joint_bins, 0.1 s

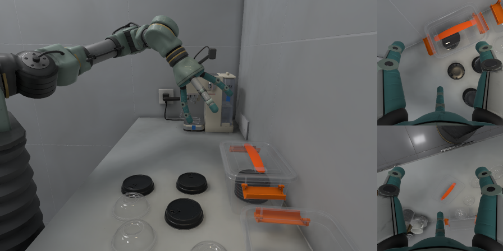R joints 103 9 -75 90 -127 136 123, 452 17 1153, 0 0 -100, 0 100 0, 142, tips 0 -82 147, 71 41 147, -71 41 147. L joints 47 113 -39 126 -125 80 -36, 358 567 1128, 50 31 -81, 72 -67 19, 142, tips 0 82 147, 71 -41 147, -71 -41 147. Torso joints 388. Camera 778 83 1275, -69 66 -31, 69 73 1

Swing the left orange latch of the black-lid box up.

128 128 128 128 128 128 128 255 128 128 128 128 128 128 128 128 128 131 127 120 129 114 125 147 255 128 128 128 128 128 128 128 128 128 128
